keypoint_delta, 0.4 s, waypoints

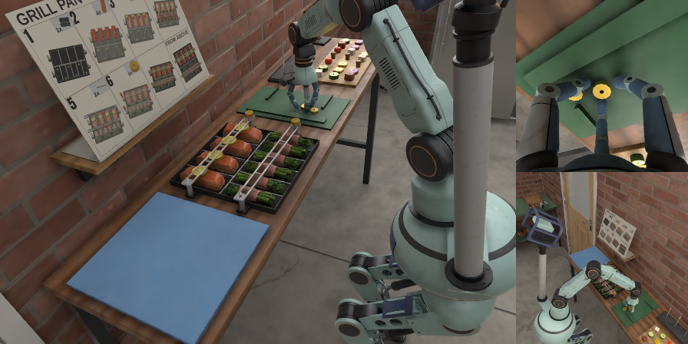R 100 669 1202, 0 100 -5, -8 4 100, 40, tips 0 -28 146, 24 14 147, -25 14 147. Base. Camera 692, -6 62 78, 100 10 0

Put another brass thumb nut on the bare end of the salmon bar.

R500500500499500511501499489t500505500i495497500m505498500 B500500500
